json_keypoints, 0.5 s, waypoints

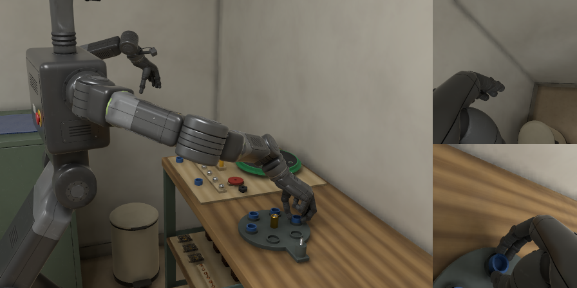R 502 -439 38, 0 0 -100, 78 -63 0, 22, tips 15 29 124, 24 66 125, 7 66 125, -10 43 56, -22 41 51. L 400 428 224, 0 0 -100, -85 -53 0, 96, tips 15 12 123, 21 -106 124, 4 -106 125, -13 -107 122, -28 -104 102. Base. Camera -253 -1316 668, 46 82 -35, 88 -48 3
{"right": {"points": [501.8, -439.1, 158.1, 485.8, -426.2, 38.0, 518.1, -452.5, 38.1], "thumb": [15.4, 29.3, 124.3], "index": [23.9, 66.2, 125.3], "middle": [6.6, 65.5, 125.1], "ring": [-10.3, 42.9, 55.7], "little": [-21.9, 41.4, 50.7]}, "left": {"points": [400.3, 427.4, 344.2, 351.0, 396.8, 224.2, 449.3, 458.4, 224.3], "thumb": [15.0, 12.0, 123.1], "index": [21.1, -105.7, 124.2], "middle": [4.0, -106.2, 125.3], "ring": [-12.6, -106.9, 121.5], "little": [-28.2, -104.4, 102.2]}, "base": [0.0, 0.0, 0.000]}

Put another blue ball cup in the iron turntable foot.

{"right": {"points": [501.0, -439.1, 156.2, 481.9, -423.6, 36.2, 520.6, -455.0, 36.3], "thumb": [15.1, 24.5, 124.7], "index": [24.1, 71.0, 125.5], "middle": [6.6, 70.3, 125.2], "ring": [-10.5, 43.2, 55.6], "little": [-21.2, 40.6, 51.2]}, "left": {"points": [400.1, 427.5, 344.3, 350.8, 396.9, 224.3, 449.1, 458.5, 224.3]}, "base": [0.0, 0.2, 0.000]}
